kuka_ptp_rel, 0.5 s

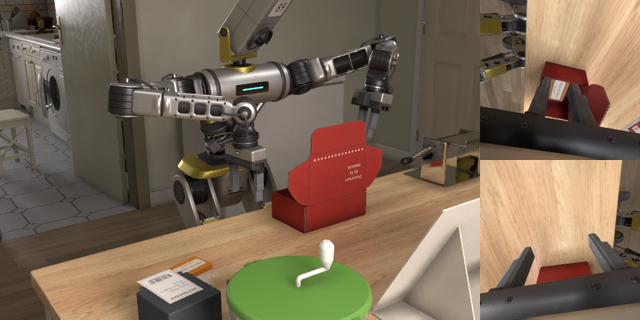R joints 104 54 -105 114 96 -83 -37, 401 -218 892, 0 1 -100, -100 -9 0, 84. L joints 124 62 -113 117 116 -77 -38, 376 208 972, 0 -26 -97, 100 2 -1, 28. Torso joints 337. Base. Camera 1569 -971 1397, -81 51 -29, 54 84 -3

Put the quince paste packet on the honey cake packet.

R: PTP_REL {A1 -0.43, A2 8.37, A3 -2.89, A4 -13.29, A5 -1.03, A6 0.28, A7 -25.97}
L: PTP_REL {A1 -0.04, A2 0.01, A3 -0.02, A4 0.03, A5 -0.05, A6 0.05, A7 0.01}
